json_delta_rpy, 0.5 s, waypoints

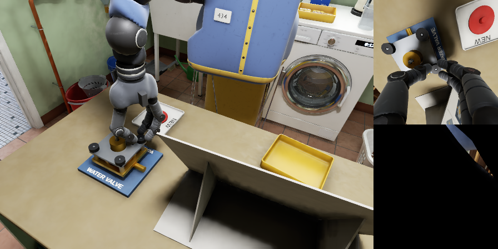R 687 -114 96, 0 0 -100, -85 52 0, 12, tips 0 -20 176, 15 12 176, -15 18 177. Camera 1090 161 552, -71 -25 -66, -36 93 3

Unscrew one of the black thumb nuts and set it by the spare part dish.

{"arm": {"position": {"x": -0.7, "y": 3.1, "z": -1.3}, "rotation": {"roll": 0.6, "pitch": 0.1, "yaw": 54.4}, "grip": 0.00, "thumb": {"thumb_x": 0.0, "thumb_y": 11.6, "thumb_z": -4.2}, "index": {"index_x": 0.0, "index_y": 0.9, "index_z": 0.0}, "middle": {"middle_x": 0.0, "middle_y": -6.3, "middle_z": -2.0}}}
